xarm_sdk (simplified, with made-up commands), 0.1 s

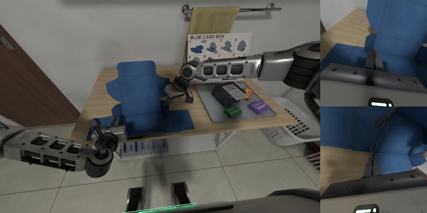R 487 -78 66, 6 38 -92, -51 81 30, 2. L 410 158 66, 93 3 -37, 3 -100 0, 2. Base. Head -6 49. Camera 117 -8 474, 66 -6 -75, -10 -100 0
right.set_servo_cartesian([486.6, -78.1, 66.0, 162.1, 13.8, -152.1])
right.set_gripper_position(13)
left.set_servo_cartesian([410.3, 158.4, 65.9, 180.0, -68.2, 2.0])
left.set_gripper_position(17)
base.move(0.0, 0.0, 0.0)
head.move(-5.7, 48.8)

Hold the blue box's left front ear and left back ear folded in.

right.set_servo_cartesian([487.7, -77.3, 65.9, 162.1, 13.8, -152.4])
right.set_gripper_position(0)
left.set_servo_cartesian([426.0, 160.1, 46.9, 180.5, -53.6, 0.7])
left.set_gripper_position(0)
